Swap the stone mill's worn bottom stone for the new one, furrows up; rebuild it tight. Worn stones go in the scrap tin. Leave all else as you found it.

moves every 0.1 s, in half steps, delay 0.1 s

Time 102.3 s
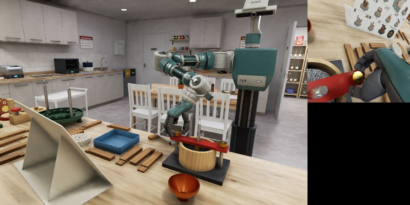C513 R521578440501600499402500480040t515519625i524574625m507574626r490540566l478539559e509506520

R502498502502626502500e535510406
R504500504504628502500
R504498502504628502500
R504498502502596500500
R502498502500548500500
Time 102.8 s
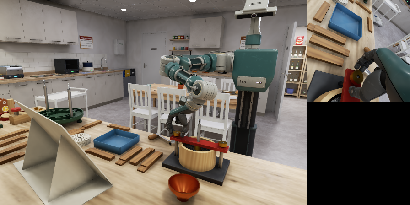C513 R521578440500600500438500578040t515519625i524574625m507574626r490540566l478539559e517512499

Re516420472
R504498502
Re514418474
Re514418474
Re514416474
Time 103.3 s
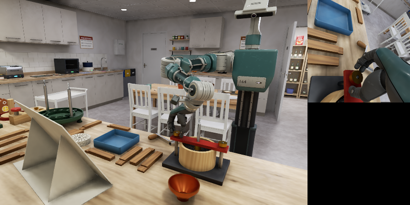C513 R521578441500600500447500585040t515519625i524574625m507574626r490540566l478539559e518513497

R502498498
R502498498
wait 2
Rt500502499m500498499
Rt500506499i500494500m500494499e502490494
Rt500506500i500490500
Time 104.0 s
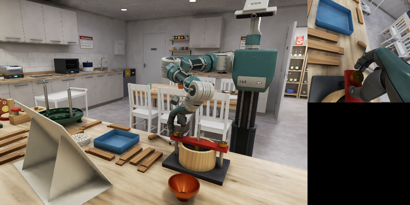C513 R521578440500600500447500585039t515520625i524574625m507574626r490540566l478539559e518513497

R504498500500496500500t500504500i500495500m500495500
R504498502500488500500t500503500i500495500m500501500
R504498500500450500500t500504500i500501500e490482518
R502500500500408500500t500503499i500498499m500498499
R504500502500384498500t501516495i499491497m499490497r500501498l501501498e474466554
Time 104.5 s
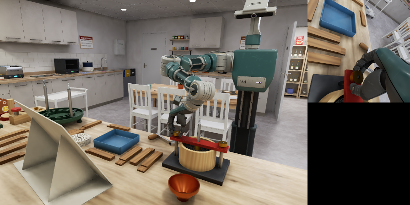C513 R521578440500600500435500576027t515526624i524567626m507571625r490540566l478539559e517511497

R504500504500378498500t503530488i498482495m499482494r500500497
R504500504500378498500t504541479i497478492m499478490l501500497
R502500502498378498500i497481493m499479491r500500497l500500498e469480596
R502500502498378498500i497481492r500500497l500500498
R502500502498380498500t501537482i497483493m500481492r500500497l501500498
